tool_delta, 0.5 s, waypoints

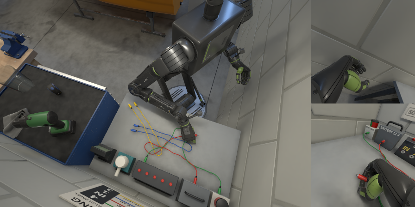R 177 958 166, 39 92 3, 8 -1 -100, 4, tips 18 32 106, 18 59 108, 6 43 74, -10 40 66, -21 39 60. L 505 874 496, -13 45 -89, -98 -18 5, 27, tips 15 -26 124, 21 -68 126, 4 -68 126, -12 -68 122, -28 -71 109. Base. Camera 954, -7 92 38, 100 7 0

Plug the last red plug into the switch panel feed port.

R499500501500500500496t502519490i504482489m500500497r500500497l501500497 L500500500500500500501t500500500i500499500m500501500r500500500l500501500 B500500500
